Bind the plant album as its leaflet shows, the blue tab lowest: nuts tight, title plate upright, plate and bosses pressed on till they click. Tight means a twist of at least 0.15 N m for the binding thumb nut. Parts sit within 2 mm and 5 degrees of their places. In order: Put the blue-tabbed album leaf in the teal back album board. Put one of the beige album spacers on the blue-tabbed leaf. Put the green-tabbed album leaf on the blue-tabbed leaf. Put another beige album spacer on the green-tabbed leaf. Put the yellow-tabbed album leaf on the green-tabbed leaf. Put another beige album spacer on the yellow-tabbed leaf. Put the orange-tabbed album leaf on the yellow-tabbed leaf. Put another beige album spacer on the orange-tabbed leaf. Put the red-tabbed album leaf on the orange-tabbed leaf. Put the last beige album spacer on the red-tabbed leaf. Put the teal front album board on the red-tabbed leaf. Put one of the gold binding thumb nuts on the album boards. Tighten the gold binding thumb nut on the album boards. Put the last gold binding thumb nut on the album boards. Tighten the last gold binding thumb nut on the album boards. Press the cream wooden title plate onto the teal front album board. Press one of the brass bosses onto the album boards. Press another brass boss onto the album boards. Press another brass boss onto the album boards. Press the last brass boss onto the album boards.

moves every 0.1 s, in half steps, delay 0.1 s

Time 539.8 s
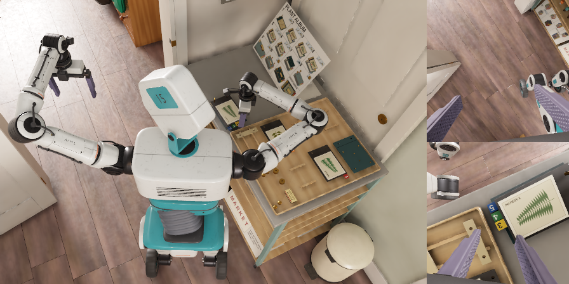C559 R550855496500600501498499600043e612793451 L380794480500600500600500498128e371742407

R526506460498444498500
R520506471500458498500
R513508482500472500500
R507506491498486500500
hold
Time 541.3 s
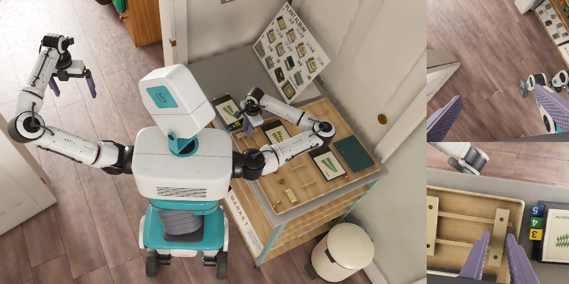C559 R555867488500600500458500591030e616796444 L380795480500600500600500498128e371741407

R500500500500500500482
hold
hold
hold
hold
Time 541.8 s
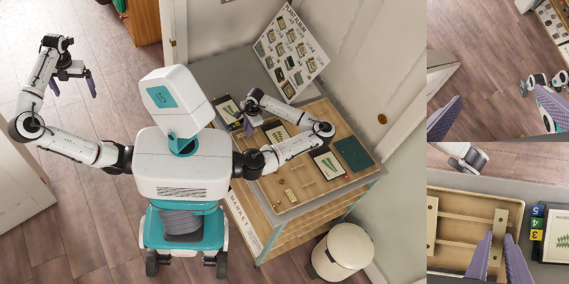C559 R555867488500600500458500591021e616796444 L380795480500600500600500498128e371741407

hold
R500482500
R497464507
R484452531500498500500
R473452559
R464470578500496500500
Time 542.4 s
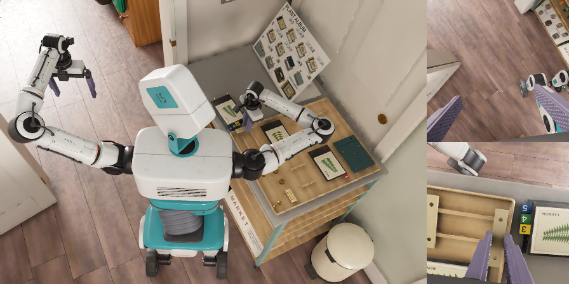C559 R552857494500600500457500590021e613794450 L380794480500600500600500498128e371741407

R457488588
R455496592502496500500e440490570
R456500594502496500500
R456500594502496500500
R457502592502496500500
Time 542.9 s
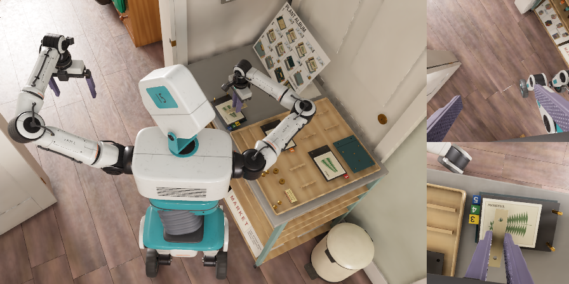C559 R540855519500600498453501589021e595792469 L380794480500600500600500498128e371741407

R459502589504496499500
R462502583504496499500
R471502563
R482502539
R493502519
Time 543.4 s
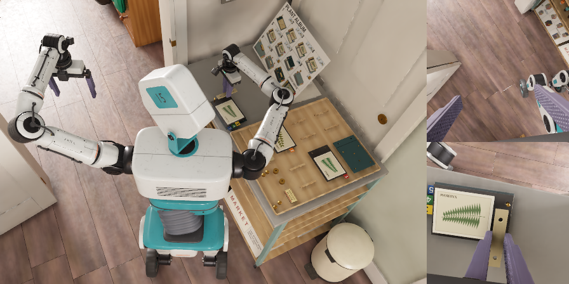C559 R531855538500600499451501587021e578792480 L380795480500600500600500498128e371741407

R499500506502498500500
hold
hold
R487500492
R473502484
